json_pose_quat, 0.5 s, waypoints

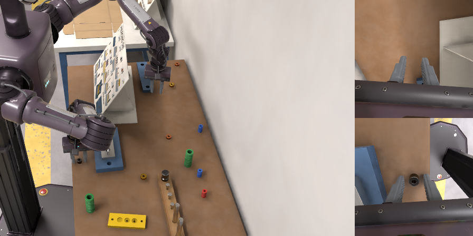R 225 -48 20, 0 0 -100, -96 -29 0, 36. L 500 285 152, 0 0 -100, -100 0 0, 28. Base. Camera 595 -1144 1401, 1 71 -70, 99 8 8
{"right": {"position": [0.225, -0.048, 0.020], "rotation": [0.001, -0.803, 0.597, -0.002], "gripper": 0.036}, "left": {"position": [0.500, 0.285, 0.152], "rotation": [0.000, 0.707, -0.708, 0.001], "gripper": 0.028}, "base": [0.000, 0.000, 0.000]}

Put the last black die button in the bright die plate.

{"right": {"position": [0.225, -0.048, 0.022], "rotation": [0.001, -0.803, 0.596, -0.002], "gripper": 0.000}}
